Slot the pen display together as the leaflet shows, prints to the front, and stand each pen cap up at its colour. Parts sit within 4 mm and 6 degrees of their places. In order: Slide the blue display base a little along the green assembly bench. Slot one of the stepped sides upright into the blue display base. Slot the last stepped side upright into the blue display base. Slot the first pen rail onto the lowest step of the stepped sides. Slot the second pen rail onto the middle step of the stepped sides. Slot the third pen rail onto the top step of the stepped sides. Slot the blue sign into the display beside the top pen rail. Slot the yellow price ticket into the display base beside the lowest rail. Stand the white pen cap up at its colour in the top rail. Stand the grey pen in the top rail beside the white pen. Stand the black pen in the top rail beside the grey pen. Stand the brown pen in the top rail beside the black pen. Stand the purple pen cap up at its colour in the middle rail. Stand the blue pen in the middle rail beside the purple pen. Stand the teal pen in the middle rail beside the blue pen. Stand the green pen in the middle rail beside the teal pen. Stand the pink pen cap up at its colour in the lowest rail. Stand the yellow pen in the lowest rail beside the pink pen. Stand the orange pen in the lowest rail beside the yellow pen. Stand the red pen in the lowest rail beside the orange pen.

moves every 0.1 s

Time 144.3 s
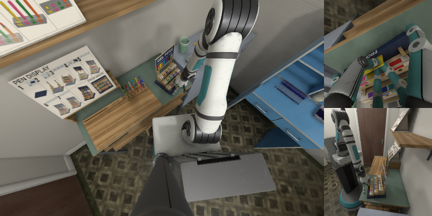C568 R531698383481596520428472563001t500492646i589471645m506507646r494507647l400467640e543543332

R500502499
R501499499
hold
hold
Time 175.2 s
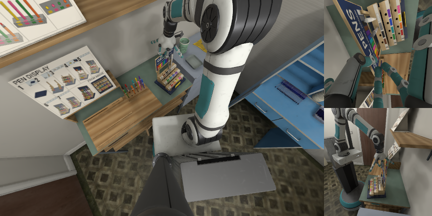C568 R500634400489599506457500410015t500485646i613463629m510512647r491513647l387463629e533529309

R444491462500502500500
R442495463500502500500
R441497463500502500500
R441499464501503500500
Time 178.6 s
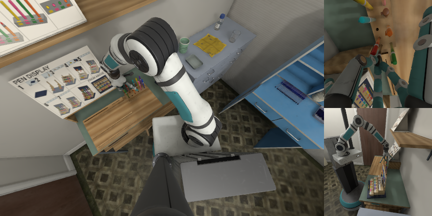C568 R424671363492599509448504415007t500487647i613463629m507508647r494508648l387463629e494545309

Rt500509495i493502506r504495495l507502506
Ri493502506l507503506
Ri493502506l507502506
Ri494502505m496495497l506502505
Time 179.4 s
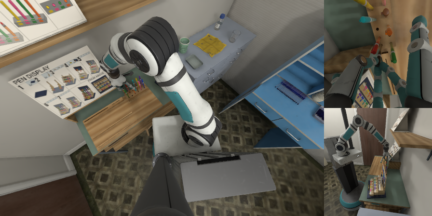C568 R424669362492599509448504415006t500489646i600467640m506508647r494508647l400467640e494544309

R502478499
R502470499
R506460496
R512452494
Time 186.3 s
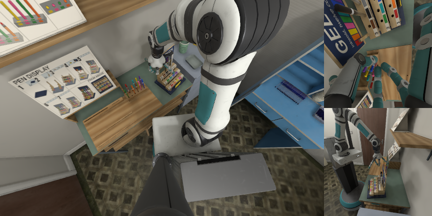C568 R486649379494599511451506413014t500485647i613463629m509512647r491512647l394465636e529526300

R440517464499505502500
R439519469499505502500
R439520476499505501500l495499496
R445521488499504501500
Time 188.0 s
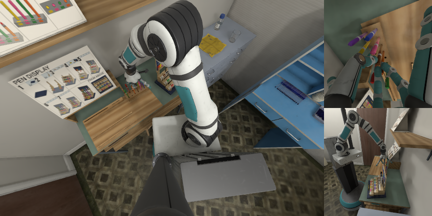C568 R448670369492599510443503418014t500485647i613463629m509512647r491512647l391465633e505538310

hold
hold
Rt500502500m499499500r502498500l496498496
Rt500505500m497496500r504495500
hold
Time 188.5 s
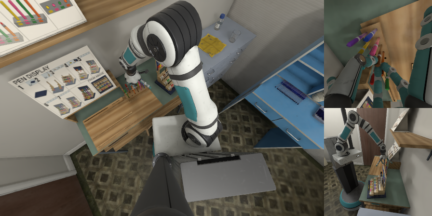C568 R448671369492599510443504418011t500487647i613463629m508511647r492511647l390464632e505538311

Rt500505500m497496500r504495499
Rt500501499m499499499r502498498
Rt500505497i498500502m497497497r503496496l498500498
Rt500508495i494502505m496494495r505493495l502501502
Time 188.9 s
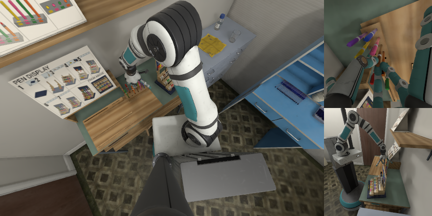C568 R448671369492599510443504418007t500488647i613463629m507509647r493509647l390464632e505538311

Rl505502504
Ri494502505m496495497r505494496l507502505
Ri494502505l506502505
Ri494502505l506502504
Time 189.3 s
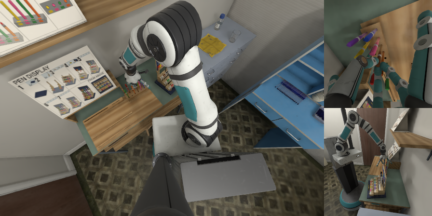C568 R448671369492599510443504418006t500489647i606466635m507509647r494508647l396466637e505538311

Ri494502505l506502504
R501497499i494502504
R501492499i494502504l506502503
R501486499i496501502l506502503
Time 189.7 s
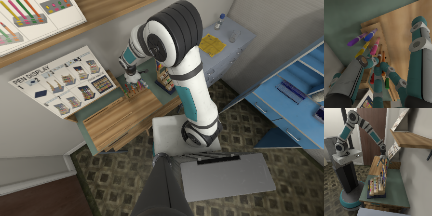C568 R448670369492599510443504418006t500489647i599468641m507509647r494508647l403468641e506538310

R501478499i496501502l506502503
R503471499i496501502l506502503
R513464498i496501502
R525460499500499500500i496501502m495495497
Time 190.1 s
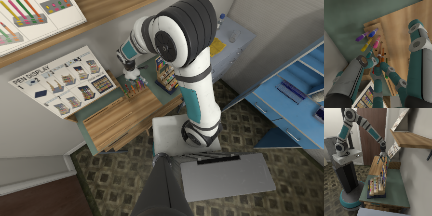C568 R450658369492599510443504418006t500489647i594469643m507509647r494508647l410471644e512533305

R542462508500497500500
R556468518500495500500i497501502
R562476527500494499500
R563483532500493499500
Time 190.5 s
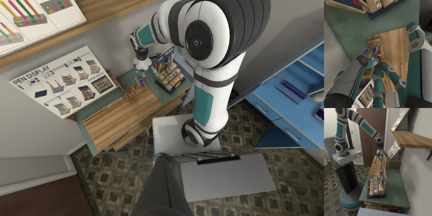C568 R471644376491599510449504414006t500489647i591470645m507509647r494508647l411471645e525527299

R562488535500493499500
R560490537500494499500i501500499
R551492537500495499500
R538494534
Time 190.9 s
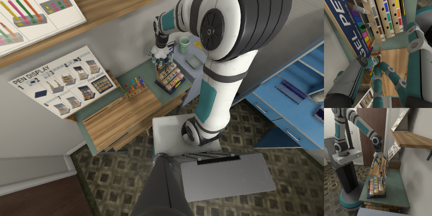C568 R496640392491599508457503410006t500489647i591470645m507509647r494508647l411471645e531527303

R520501524501498500500i499501500m495495496
R505506513
R500505505
R500501501
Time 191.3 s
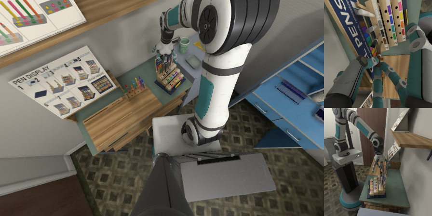C568 R500641399490599508459504409006t500489647i590471645m507509647r494508647l411471645e532529308

hold
hold
R502501497
R503502496
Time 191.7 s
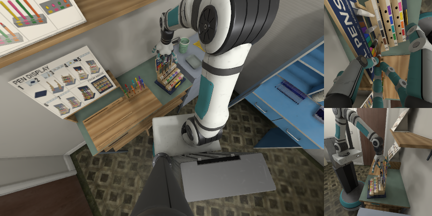C568 R500642399491599509459504409006t500489647i589471645m507509647r494508647l411471645e532529308

R503502497
R502502498r504495497
R501503499
R501504499
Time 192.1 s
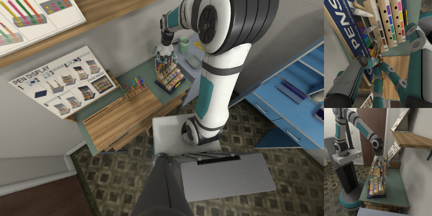C568 R501643399491599509459504409006t500489647i589471645m506509647r493508647l411471645e532529309

hold
hold
hold
R500502501498500499500
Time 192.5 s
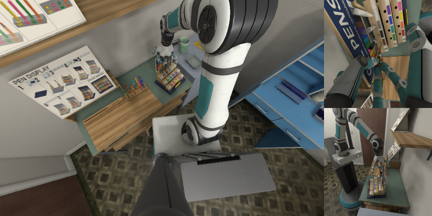C568 R501644399491599509459504409006t500489647i589471645m506509647r493508647l411471645e532529309

R499504503497500499500
R499506503
R500506500499500501500
R501505498500500502500
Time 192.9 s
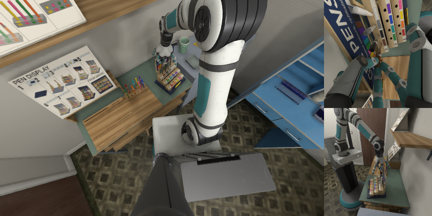C568 R500647400491599505459501409006t500489647i589471645m506509647r493508647l411471645e531531312

R502504499500500502500
R502502499500500502500
hold
hold
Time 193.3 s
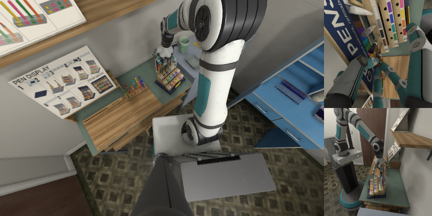C568 R500648400489599506459500409006t500489647i589471645m506509647r493508647l411471645e531531313

hold
Rt500504498m498498498r502497498
Rt500499500m500499500r500499500
Rm500501500r500501500
Rt500499500m500501500r499501500
Rm500501500
Rt500499500m501501500r499501500
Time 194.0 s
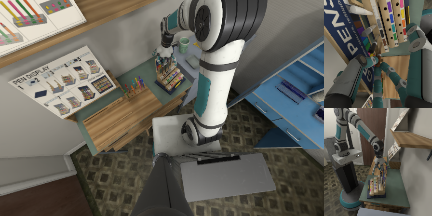C568 R500648400489599506459500409009t500487647i589471645m507510647r492510648l411471645e531531313

Rt500497500m502502500r498503500
hold
Ri510497495l490497495
Ri513495492r500501500l487496492
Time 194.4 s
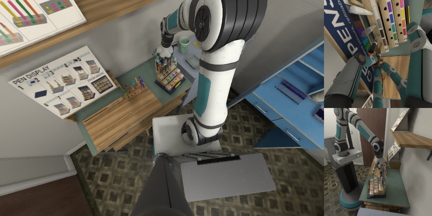C568 R500648400489599506459500409015t500485647i594470643m509512647r490512648l406470643e531531313

R501498499i513495492r500500499l487496492
R501496499i512496491l487496491
R501491499i510497493r500500499l490497493
R502486499i508497494l491497493
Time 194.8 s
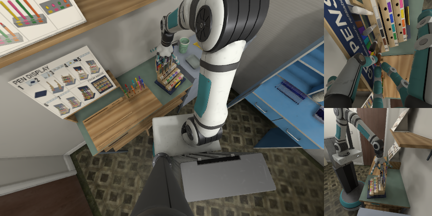C568 R500646400489599506459500409015t500485647i609465633m509512647r491512647l391465633e531531312

R504483494i506498495l495498495
R509483486499501499500
R500484476498503499500
R480486468498505499500i502499498l496499496
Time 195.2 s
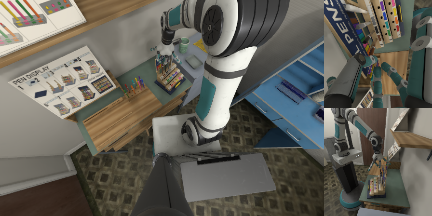C568 R499639392490599504456499410015t500485647i610464631m509512647r491512646l391465633e532528305

R459490468497507498500i503499497l496499496
R445496475495509498500l496499496
R439506483494510499500l496499496
R440518490495510499500
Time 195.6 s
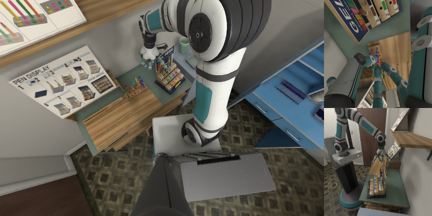C568 R476639383493600499444495417015t500485647i612464630m509512647r491512646l390465632e526528304

R446530496495509499500l496499496
R454541503496507500500l496498496
R466544508498504501500
R477541509499502501500
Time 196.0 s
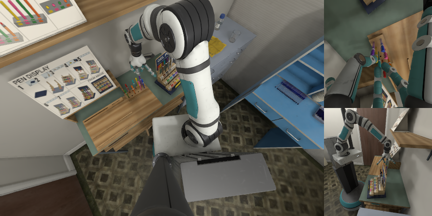C568 R458657384495600495437492423015t500485647i612464630m509512647r491512646l388464630e513538316

R486533507500501501500l498499498
R494523505
R499513503l499500499
hold
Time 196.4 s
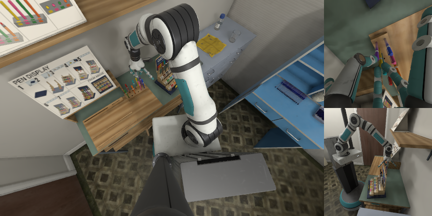C568 R454666386494600495436492423015t500485647i612464630m509512647r491512646l388463630e507544322

hold
R501499499
hold
R501502499
R501507499
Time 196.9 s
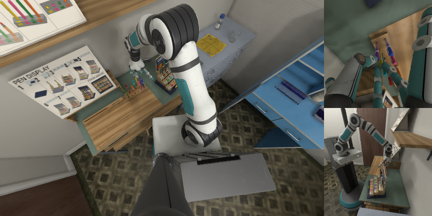C568 R454666386494600495436492423015t500485647i612464630m509512647r491512646l389464631e507545322

R501510499500501500500
R501510499
R501507499
hold
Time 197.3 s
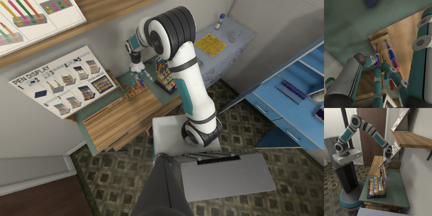C568 R454671386494600495435492424015t500485647i612464630m509512647r491512646l389464631e506547323

hold
R502499499
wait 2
Rt500502499i501500499m498498499r501499500
Rt500506499m496495499r503496500
Rt500505500
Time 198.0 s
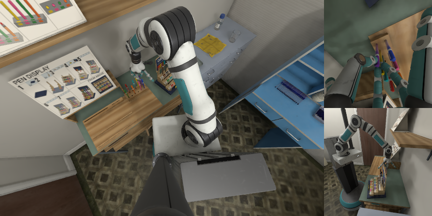C568 R454671386494600495436492424012t500486646i611464631m508511647r491511647l389464631e506547324

Rt500504500m497496500r503496500
Rt500500499m499499499r501499499
Rt500504497i501499499m498497497r503497497l499500499
Rt500507496i498500502m496495496r504495496l503501502
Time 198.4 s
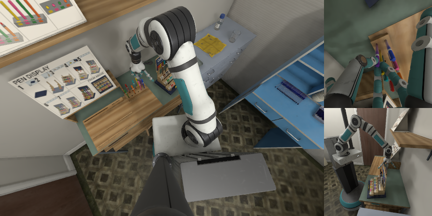C568 R454671386494600495436492424008t500488646i610464632m507509647r492509647l389464631e506547324

Ri495502504l506502505
Ri493503506l507502506
Ri494502505l505502504
Ri494502505l503501502
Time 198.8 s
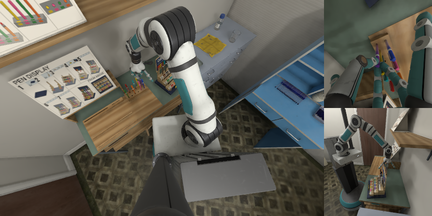C568 R454671386494600495436492424006t500489646i605466636m506509646r493509646l398467638e506547323

R501498499i494502504
R501497499i497501502l502501501
R501492499l504501502
R501486499i497501502l505501503
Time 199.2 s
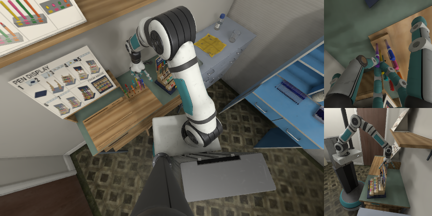C568 R454670386494600495435492424006t500489646i600468640m506509646r493509646l401468640e506546323

R501478499l505501503
R503471498500500501500l505502503
R510464493503500504500
R518461487506501508500
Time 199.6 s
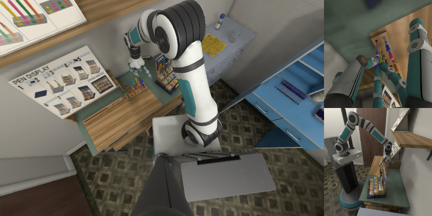C568 R456658385491600497436492424006t500489646i597469642m506509646r493509646l407470644e511540317

R527459483509503511500
R534459483511505513500
R541460486507510511500
R549461491501518507500
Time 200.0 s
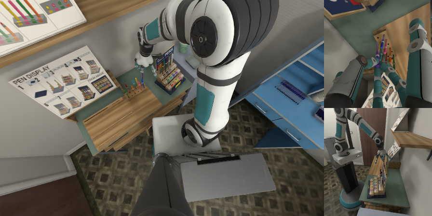C568 R469641379475596512431490429006t500489646i596469642m506509646r493509646l407470644e528526298

R556465497496526505500
R562472503493531505500
R565480509492533506500
R566488515492534506500
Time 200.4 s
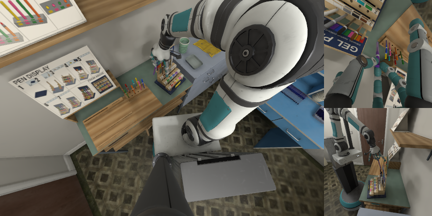C568 R494628381472595516409479465006t500489646i596469642m506509646r493509646l407470644e539522284

R566495520493535506500
R565502524493535505500
R561509530492533503500
R553517538490531500500
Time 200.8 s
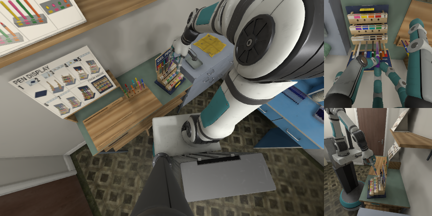C568 R521628391473594520406470517006t500489646i596469642m506509646r493509646l407470644e541522289

R536526542488524494500
R513535543487515489500
R496536538488509488500
R489528526493508491500
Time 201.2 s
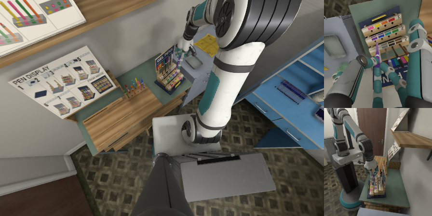C568 R530642408488599508412486545006t500489646i596469642m506509646r493509646l407470644e540531313

R489519514497508495500
R494512504500507498500
R499508501500505500500
R501504500500503500500
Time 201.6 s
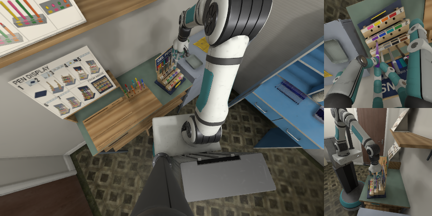C568 R527648412493600506416492554006t500489646i596469642m506509646r493509646l407470644e538535320

hold
hold
hold
R502501497
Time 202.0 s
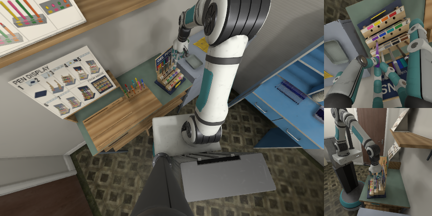C568 R527649412494600506417492555006t500489646i596469642m506509646r493509646l407470644e538535320

R504503496
R504503497
R502502499
R501503499
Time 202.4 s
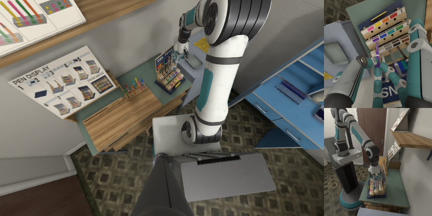C568 R527650411494600506417492555006t500489646i596469642m506509646r493509646l407470644e538535320

R501504499
hold
hold
Rt500506496m498495497r504496497l501500500
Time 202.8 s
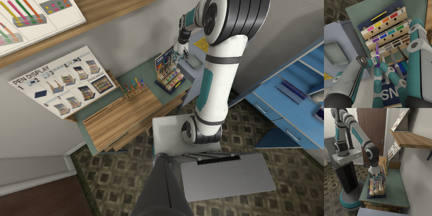C568 R528652411494600506417492555006t500489646i596469642m506509646r493509646l407470644e538535321

hold
R500499499
R499502500500500498500m497495497l503501501
R498504502499500497500
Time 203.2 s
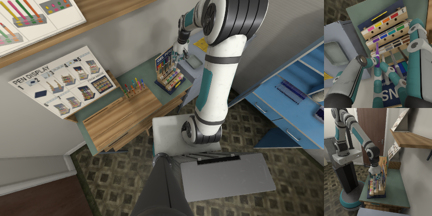C568 R527652411496600505416493555006t500489646i596469642m507508646r493509646l410471645e538536321

R498506501499500497500
R500506500
R501506498500500498500
R501504499500500498500
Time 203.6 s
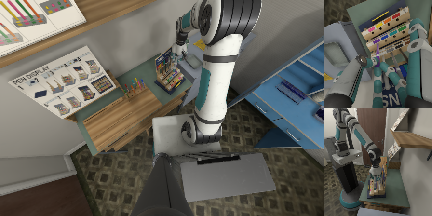C568 R527655412499600504416497554006t500489646i596469642m507508646r493509646l411471645e537537323

R500502499
hold
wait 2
Rt500503498m498498499r502498499
Rt500501500m500499500r500499500
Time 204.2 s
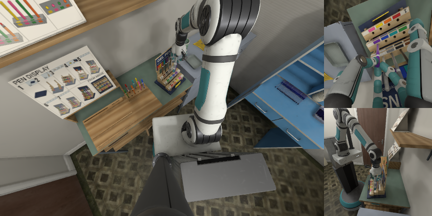C568 R526656412500600504416497554007t500489646i596469642m507509646r493509646l411471645e536537324

Rt500499500m500501500r500501500
Rm501501500r500501500
Rt500499499r499501499
Rt500499500m501501500r499501500
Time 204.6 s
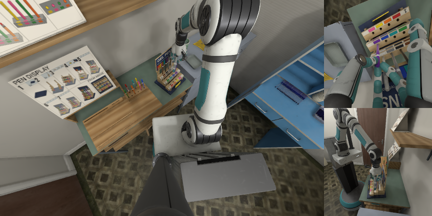C568 R526656412500600504416497555010t500487646i596469642m508510647r492510646l411471645e536537324

Rt500498500r499501500
Rt500499500i501500499m501501500l498499499
R501498499t500499500i508497494m501502500r500501500l488496494
R501496500t500499500i512496491r500501500l484495491
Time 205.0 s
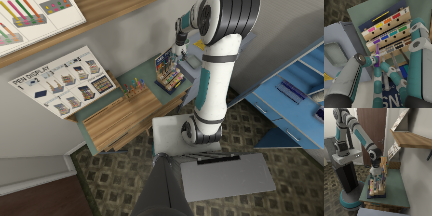C568 R526655412500600504416497555012t500486646i600468640m508511647r491511646l405469642e536537324

R501491500l483494489
R501487499t500499501i510497492l489496492
R499480497500499500500m500501500l491497492
R495473494500497500500i505499496
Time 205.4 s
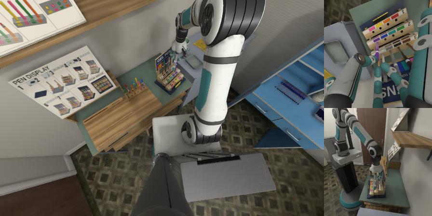C568 R526649411500600505416497554014t500485647i611464631m509512647r491512646l391464632e536536321

R483469486500490500500i502499498l497499497
R468472474500480501500l496499496
R455478465500471501500l496499496
R448486460500464502500i501500499
